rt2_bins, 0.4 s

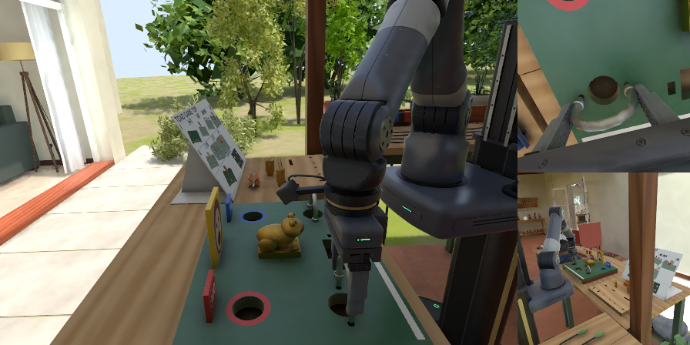R 436 335 86, 0 0 -100, -14 -99 0, 81. Base. Camera 599 677 393, -12 -93 -34, -99 14 -5

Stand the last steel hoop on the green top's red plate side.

0 128 127 119 128 127 128 89 128 128 128
